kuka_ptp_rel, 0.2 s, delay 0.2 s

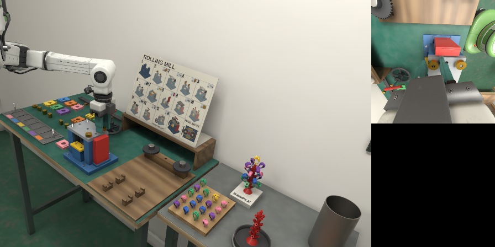R joints -68 72 98 111 -70 -89 25, 709 60 157, 0 0 -100, -94 -35 0, 33. Torso joints 569. Base. Camera 179 -851 741, 66 59 -46, 71 -70 12

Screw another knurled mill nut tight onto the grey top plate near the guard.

PTP_REL {A1 -0.28, A2 -2.70, A3 -2.08, A4 -0.15, A5 1.68, A6 -2.96, A7 -21.18}
